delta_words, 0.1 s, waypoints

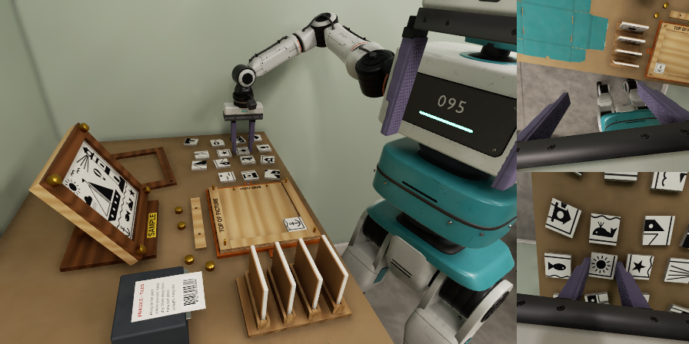R -34 515 971, 0 100 0, -98 0 -21, 47. L 220 154 314, 0 100 0, -52 0 86, 128. Base. Camera 1391, 2 53 85, 100 -5 0

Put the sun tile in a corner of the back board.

R up 15 near 2 cw 1 close 10 L right 0 B500500500
